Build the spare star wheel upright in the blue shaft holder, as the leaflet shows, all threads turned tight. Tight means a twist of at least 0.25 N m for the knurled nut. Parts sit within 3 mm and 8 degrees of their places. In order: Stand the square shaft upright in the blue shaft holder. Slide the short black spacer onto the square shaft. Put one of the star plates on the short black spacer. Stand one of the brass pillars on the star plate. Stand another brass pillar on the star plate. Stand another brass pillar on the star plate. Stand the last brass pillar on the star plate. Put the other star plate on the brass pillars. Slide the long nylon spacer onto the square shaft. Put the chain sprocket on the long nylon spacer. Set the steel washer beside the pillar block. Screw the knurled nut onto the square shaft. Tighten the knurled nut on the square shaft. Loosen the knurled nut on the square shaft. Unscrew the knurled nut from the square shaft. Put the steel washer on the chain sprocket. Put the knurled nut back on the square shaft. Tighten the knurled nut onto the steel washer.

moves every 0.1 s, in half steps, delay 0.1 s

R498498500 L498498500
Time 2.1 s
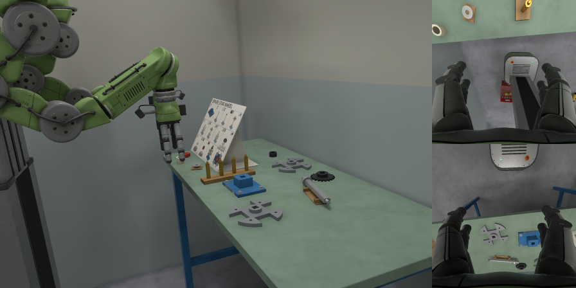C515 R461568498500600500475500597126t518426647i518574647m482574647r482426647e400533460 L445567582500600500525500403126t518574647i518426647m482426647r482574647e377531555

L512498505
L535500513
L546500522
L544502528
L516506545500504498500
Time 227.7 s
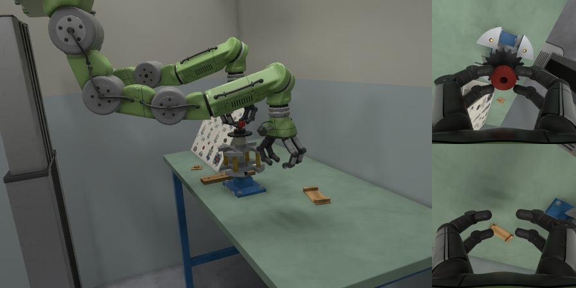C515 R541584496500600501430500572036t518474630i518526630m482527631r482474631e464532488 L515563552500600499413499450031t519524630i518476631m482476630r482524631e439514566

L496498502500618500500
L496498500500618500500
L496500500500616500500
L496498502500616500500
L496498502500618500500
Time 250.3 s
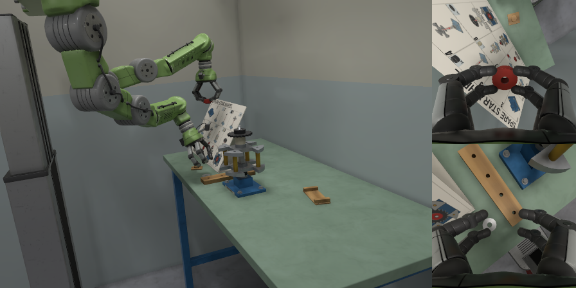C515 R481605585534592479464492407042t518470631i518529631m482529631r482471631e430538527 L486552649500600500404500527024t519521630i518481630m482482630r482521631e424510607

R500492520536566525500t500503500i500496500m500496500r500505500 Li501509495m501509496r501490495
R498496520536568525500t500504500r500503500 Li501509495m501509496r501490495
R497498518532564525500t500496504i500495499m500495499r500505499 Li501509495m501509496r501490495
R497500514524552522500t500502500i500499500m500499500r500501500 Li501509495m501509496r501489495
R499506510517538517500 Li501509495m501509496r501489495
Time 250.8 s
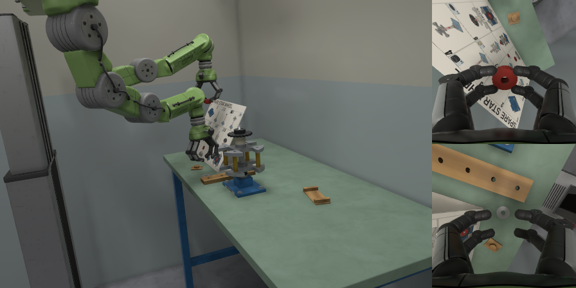C515 R480604591506600495420502440036t518472633i518524630m482524630r482476630e436537527 L486552649500600500404500527024t519521630i518481630m482482630r482521631e424510607

R500520504509520509500 Li501509495m501509496r501490495
R498528500 Li501509496m501509496r501490495
R496520498502500500500 Li501509495m501509496r501489495
Li501509495m501509496r501489495
Li501509495m501509496r501489495
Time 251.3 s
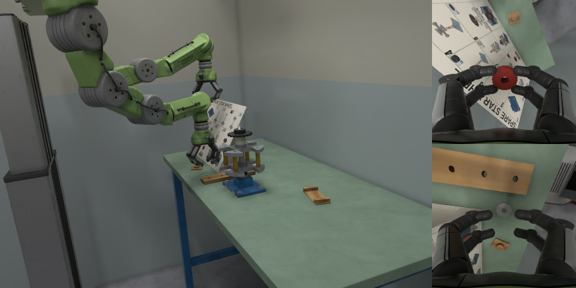C515 R479609593500600500413500451033t518475631i518524630m482525631r482476631e438539527 L486552649500600500404500527024t519521630i518481630m482482630r482521631e424510607

Lt499495497i501509496m501509496r501490495
Li501509496m501509496r501490495
Li501509495m501509495r501490495
Lt500494497i501509495m501509495r501490495
Li501509495m501509495r501490495
R498502496 Li501509495m501509495r501490495
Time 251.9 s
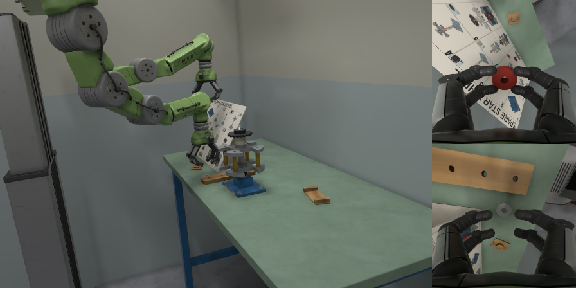C515 R479609592500600501413500451033t518475631i518524630m482525631r482476631e438539526 L486553649500600500404500527024t518521630i518481630m482482630r482521630e424510607

R500516498 Li501509496m501509496r501490495
R500532498 Li501509496m501509496r501490495
R498542498500500500500 Li501509496m501509496r501490495
R498546498 Li501509495m501509495r501490495
R498538498 Li501509495m501509495r501490495
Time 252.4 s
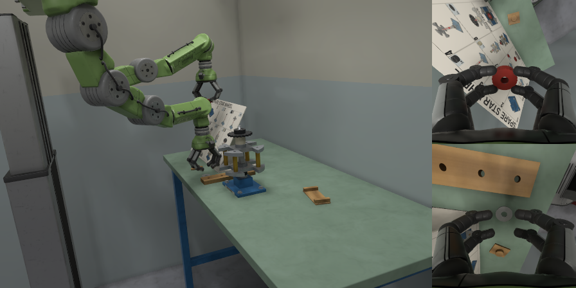C515 R479616592500600500413500451033t518475631i518524630m482525631r482476631e439540527 L486552649500600500404500527024t518521630i518481630m482482630r482520630e424510607

R498526498 Li501509495m501509495r501490495
R498512498 Li501509495m501509495r501490495
Li501509495m501509495r501490495
R498498496 Li501509496m501509496r501490495
hold
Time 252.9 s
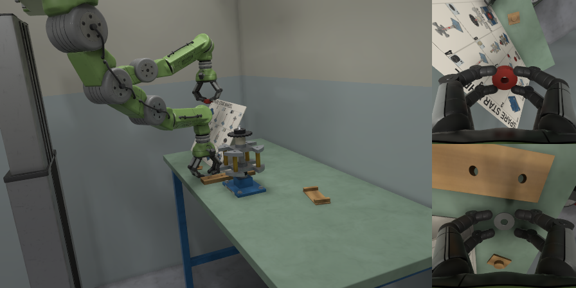C515 R479622593500600500413500451033t518475631i518524630m482525631r482476631e439540529 L486552649500600500404500527024t518521630i518481630m482482630r482520630e424510607

hold
R500502498
R498506498
R498506498
R498508496
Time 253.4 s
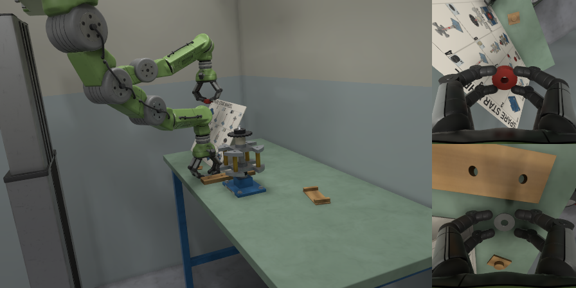C515 R480623593500600500413500451033t518476631i518524630m482525630r482476631e440540529 L486552649500600500404500527024t518521630i518481630m482482630r482520630e424510607

R498498498
R498498496
hold
hold
hold
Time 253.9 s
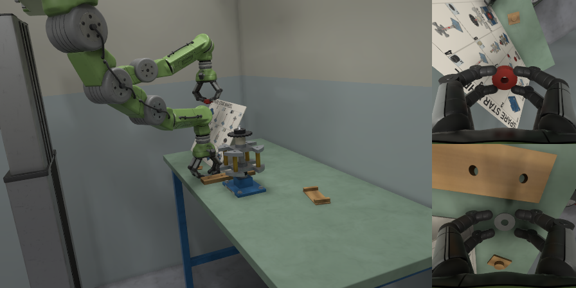C515 R480623593500600500413500451033t518475631i518525630m482525631r482476631e440540529 L487553649500600500404500527024t518521630i518481630m482482630r482520630e424510607

hold
Ri500499500m500499500r500501500
Rt500504500i500495500m500495500r500505500
hold
Rt500504500i500495500m500495500r500505500
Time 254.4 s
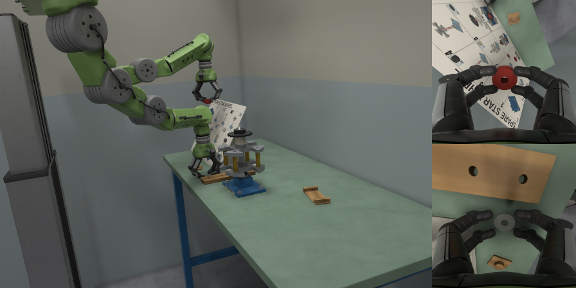C515 R480623593500600500413500451029t518477631i518522630m482522631r482478631e440540529 L486552649500600500404500527024t518521630i518481630m482482630r482520630e424510607

Rt500503500i500495500m500495500r500505500
Ri500495500m500495500r500505500
Rt500503500i500495500m500495500r500505500
Rt500503500i500495500m500495500r500505500
Rt500504500i500500501m500499500r500501500
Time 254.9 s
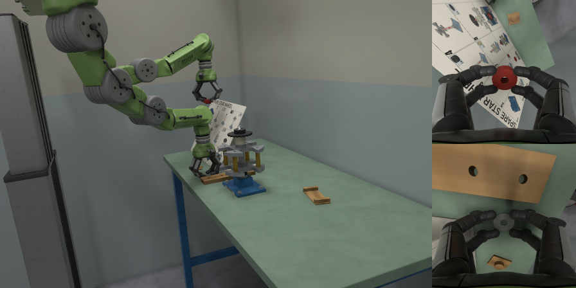C515 R480623593500600500413500451018t518482631i518516631m482516631r482484631e440540529 L486552649500600500404500527024t518521630i518481630m482482630r482520630e424510607

Rt500501500
Rt500501499i500496498m500496498r500504498
Rt500503497i500492496m500492496r500507496
Rr500508496
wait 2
R498474496
